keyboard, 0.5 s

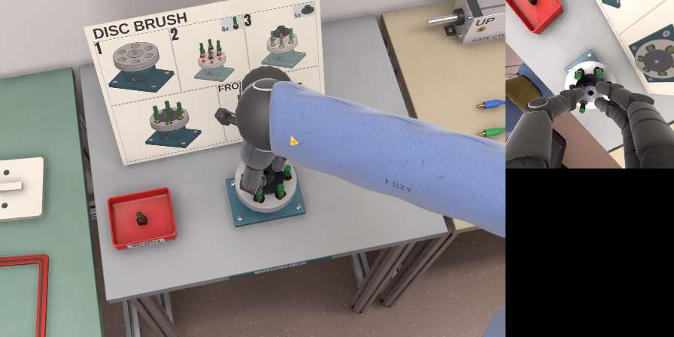R 15 1076 471, 0 100 0, 46 0 89, 18, tips 0 -21 177, 15 19 178, -15 19 178. Base. Camera 2098, -1 92 40, 100 1 0

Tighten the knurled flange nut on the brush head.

> f1 x18 thumb 0 10 0 index 0 -9 0 middle 0 -8 0
